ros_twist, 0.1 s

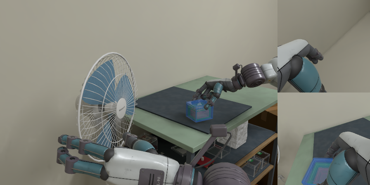R 711 -383 103, 47 58 -67, 78 -63 0, 53, tips 23 8 153, 21 106 155, 9 56 78. L 713 366 283, 92 -40 -2, -39 -89 -24, 119, tips 21 14 152, 30 -130 154, 6 -130 154. Base. Camera 420 722 537, 46 -83 -32, -88 -48 -3

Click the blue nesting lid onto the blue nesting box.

right_twist: {linear: {x: 0.001, y: 0.000, z: -0.030}, angular: {x: 0.00, y: 0.00, z: 0.00}}
right_gripper: {position: 0.038}
right_thumb: {thumb_x: 0.006, thumb_y: -0.012, thumb_z: 0.001}
right_index: {index_x: 0.000, index_y: 0.000, index_z: 0.000}
right_middle: {middle_x: 0.000, middle_y: 0.000, middle_z: 0.000}
left_twist: {linear: {x: 0.000, y: 0.000, z: 0.000}, angular: {x: 0.00, y: 0.00, z: 0.00}}
left_gripper: {position: 0.119}
left_thumb: {thumb_x: 0.000, thumb_y: 0.000, thumb_z: 0.000}
left_index: {index_x: 0.000, index_y: 0.000, index_z: 0.000}
left_middle: {middle_x: 0.000, middle_y: 0.000, middle_z: 0.000}
cmd_vel: {linear: {x: 0.000, y: 0.000}, angular: {z: 0.00}}
